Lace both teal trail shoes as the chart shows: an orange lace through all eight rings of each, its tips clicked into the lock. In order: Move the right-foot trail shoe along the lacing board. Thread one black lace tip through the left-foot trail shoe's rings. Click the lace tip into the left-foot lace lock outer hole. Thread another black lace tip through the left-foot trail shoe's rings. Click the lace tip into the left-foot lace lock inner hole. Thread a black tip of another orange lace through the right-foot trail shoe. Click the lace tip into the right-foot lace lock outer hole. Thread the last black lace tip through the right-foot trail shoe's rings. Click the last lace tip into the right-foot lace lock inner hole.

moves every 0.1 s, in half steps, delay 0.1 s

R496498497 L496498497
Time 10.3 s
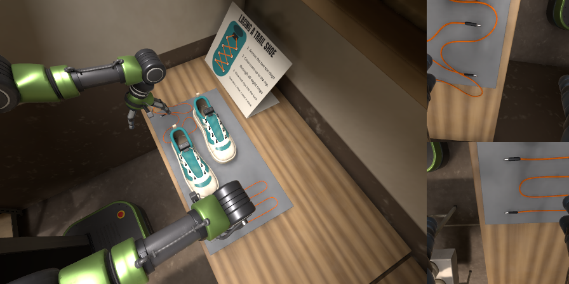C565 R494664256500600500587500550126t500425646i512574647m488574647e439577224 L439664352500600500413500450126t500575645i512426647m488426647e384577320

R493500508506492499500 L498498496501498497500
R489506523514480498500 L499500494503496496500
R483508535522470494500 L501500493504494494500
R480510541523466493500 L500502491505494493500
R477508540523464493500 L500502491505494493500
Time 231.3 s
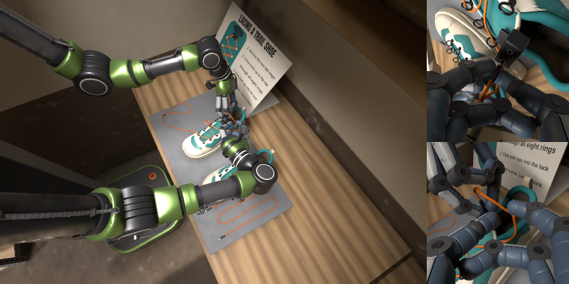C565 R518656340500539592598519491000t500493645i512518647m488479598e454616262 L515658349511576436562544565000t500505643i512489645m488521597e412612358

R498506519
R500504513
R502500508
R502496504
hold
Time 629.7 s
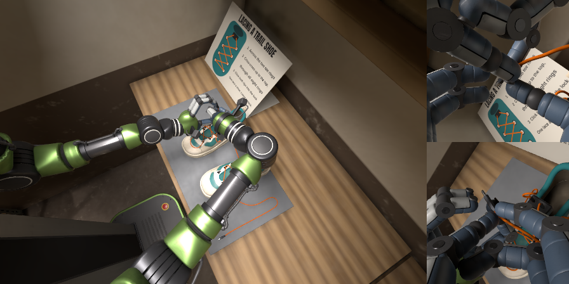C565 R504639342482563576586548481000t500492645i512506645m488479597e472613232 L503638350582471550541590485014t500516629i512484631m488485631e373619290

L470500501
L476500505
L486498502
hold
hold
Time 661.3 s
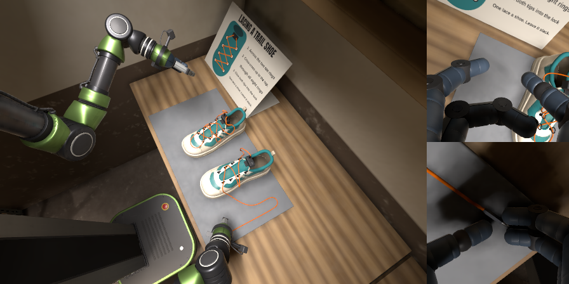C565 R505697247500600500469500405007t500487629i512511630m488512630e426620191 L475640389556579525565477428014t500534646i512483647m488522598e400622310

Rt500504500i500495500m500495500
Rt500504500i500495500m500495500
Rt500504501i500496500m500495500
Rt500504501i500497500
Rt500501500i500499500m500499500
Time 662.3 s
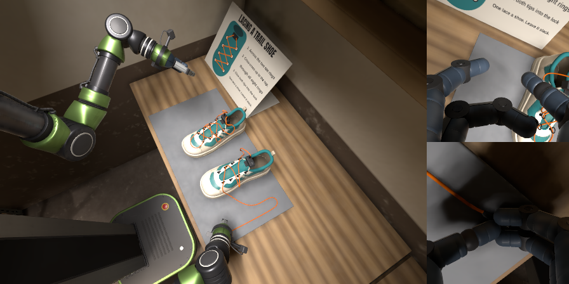C565 R505698246500600500469500405000t500494628i512505630m488504629e426620191 L475639389556579525565477428014t500534646i512483647m488522598e400622310

Ri500496498
R499498498i500495497m500497498
R499492498t500504497
R499486498t500504498
R497482499m500498499
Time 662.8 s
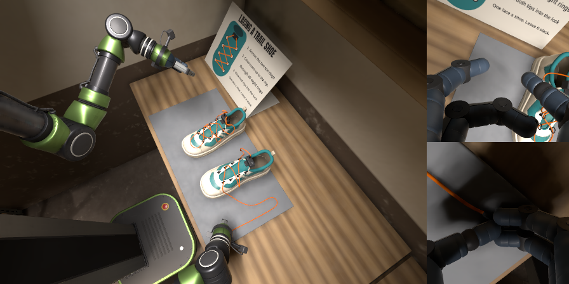C565 R505697246500600500469500405000t500494628i512505631m488503629e426620191 L475640389556579525565477428014t500534646i512483647m488522598e400622310

R497478499
R495470498
R496460495
R493454495
R494456496
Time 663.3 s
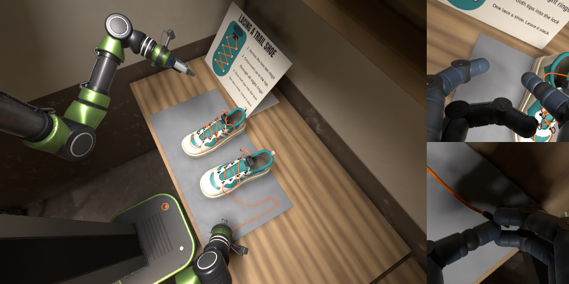C565 R504691246500600500469500405000t500494628i512505631m488503629e424619190 L475639389556579525565477428014t500534646i512483647m488522598e400622310

R496472495
R496486497
hold
hold
hold
Lt500486500
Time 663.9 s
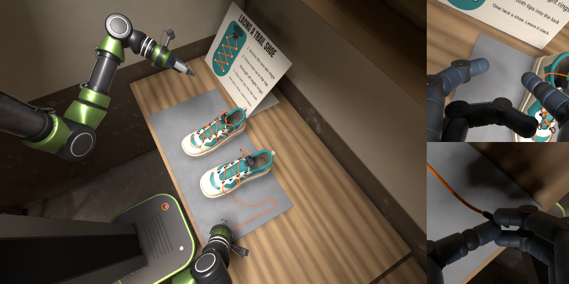C565 R504686246500600500469500405000t500494628i512505631m488503629e423619189 L475640389556579525565477428014t500534646i512483647m488522598e400622310

Lt500488502
Lt500488501
Lt500487500
Lt500485498
hold
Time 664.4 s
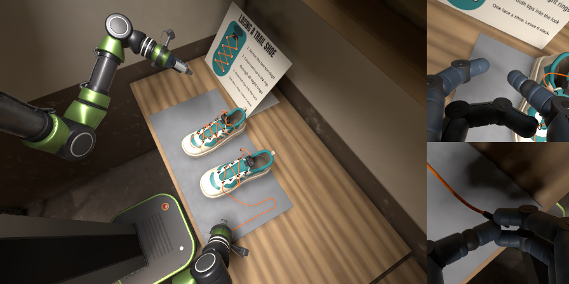C565 R504686246500600500469500405000t500494628i512505631m488503629e423619189 L475639389556579525565477428000t500516647i512483647m488522598e400622310

hold
hold
hold
R497474493490490494500
R497450488479482488500
R495428485469476482500
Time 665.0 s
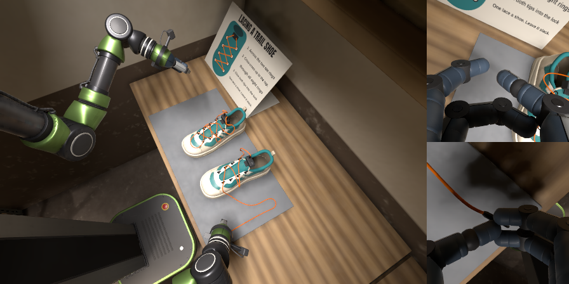C565 R504686246500600499469499405000t500494628i512505631m488503629e423619189 L475640389556579525565477428000t500508645i512483647m488522598e400622310

R494424483466474481500
R494420483465476479500
R496418482464478480500
R495416480463482478500
R495412480462484476500
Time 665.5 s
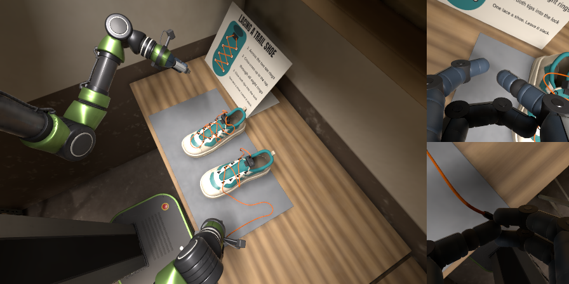C565 R503670242517596477486479403000t500494628i512505631m488503629e424618184 L475639389556579525565477428000t500508645i512483647m488522598e400622310

R494410478463488474500
R492406479463492474500
R492402479464496471500
R492398479464502471500
R495396480467510469500
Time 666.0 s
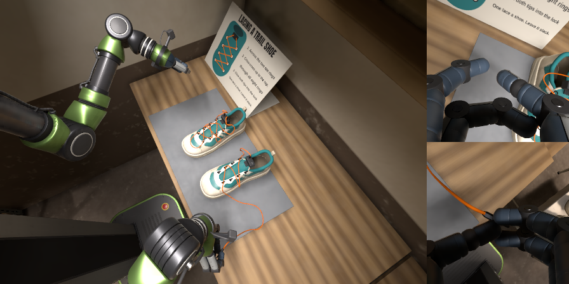C565 R503648237539579453487454412000t500494628i512505631m488503629e431619180 L475639389556579525565477428000t500508645i512483647m488522598e400622310

R493396481471516467500
R494398487475522467500
R492404493478522468500
R493418499480508472500
R492432502477488476500
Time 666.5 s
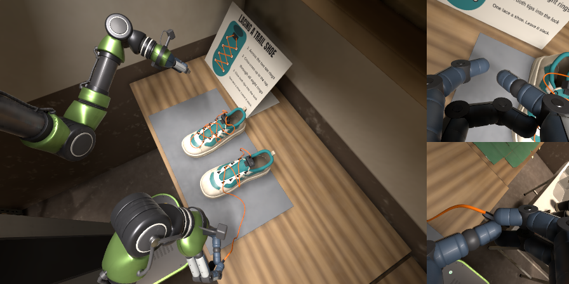C565 R502626234548558434465444425000t500494628i512505631m488503629e440621186 L475639389556579525565477428000t500508645i512483647m488522598e400622310

R491442504476472478500
R492446506474466479500
R493446508473466480500
R494446512472468478500
R494444514472470478500
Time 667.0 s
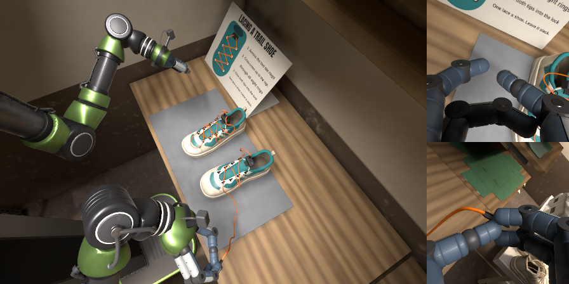C565 R501613235569537437469436429000t500494628i512505631m488503629e442620183 L475639389556579525565477428000t500508645i512483647m488522598e400622310

R493442517471472476500 L499498498
R491440518468474475500
R492438520468476475500
R490436520467478474500
R491432522466482472500
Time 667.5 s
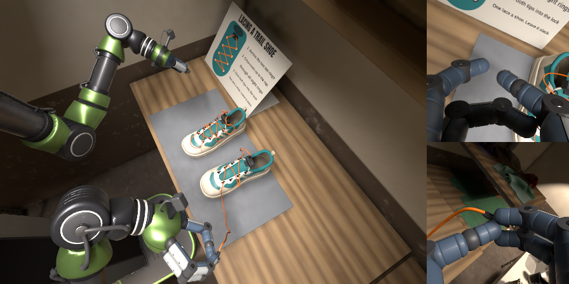C565 R500600240585510448471427439000t500494628i512505631m488503629e445620182 L475639389556579525565477428000t500508645i512483647m488522598e400622310

R489430523464486471500
R490432525464490471500
R490436529462494472500
R488442535463496474500
R487446542465490479500
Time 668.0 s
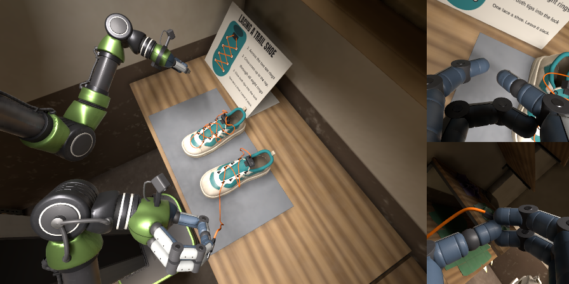C565 R498585246588479457460419456000t500494628i512505631m488503629e447621186 L475639389556579525565477428000t500508645i512483647m488522598e400622310

R483448548470480488500
R480454556472470493500
R479458563472466498500
R479464572472464498500
R480468578470464497500
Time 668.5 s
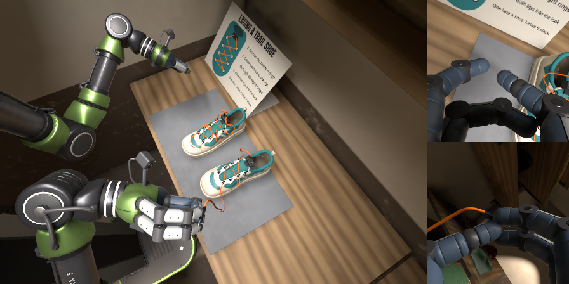C565 R495575257591466476459415467000t500494628i512505631m488503629e447622190 L475639389556579525565477428000t500508645i512483647m488522598e400622310

R478470584469464495500
R475472585468466493500
R473474586467466491500
R473478586466468490500
R475482581469466491500
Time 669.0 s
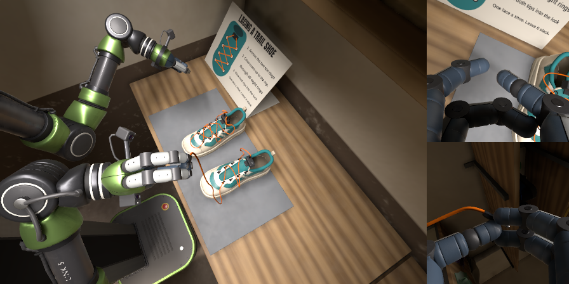C565 R491569276592461508463410478000t500494628i512505631m488503629e446622197 L475639389556579525565477428000t500508645i512483647m488522598e400622310

R474488575472464492500
R472492571472460493500
R471496569472460493500
R472498571472460493500
R470500572473462491500
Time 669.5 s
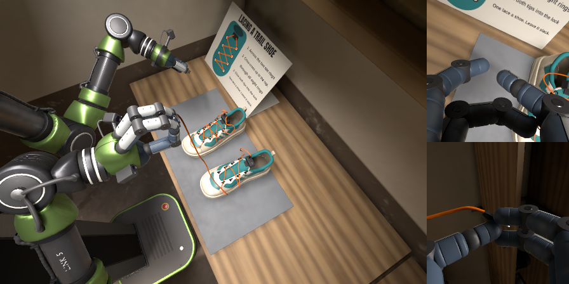C565 R484566296581461543462408489000t500494628i512505631m488503629e446622201 L475639389556579525565477428000t500508645i512483647m488522598e400622310

R471502574475462490500
R469506575474462488500
R468510577473462486500
R467514578473462486500
R465524584478460491500
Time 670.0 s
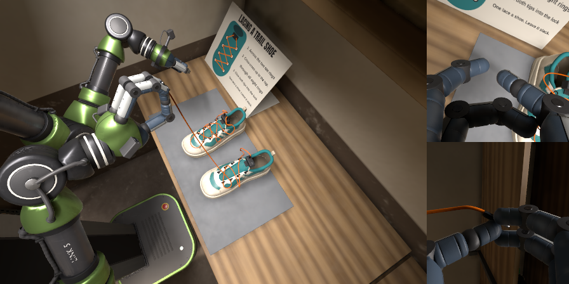C565 R479567311565466568458409495000t500494628i512505631m488503629e445622204 L475639389556579525565477428000t500508645i512483647m488522598e400622310

R463532589481458498500
R462544592482456504500
R464554591483456506500
R472570580487460511500
R482582569492468515500
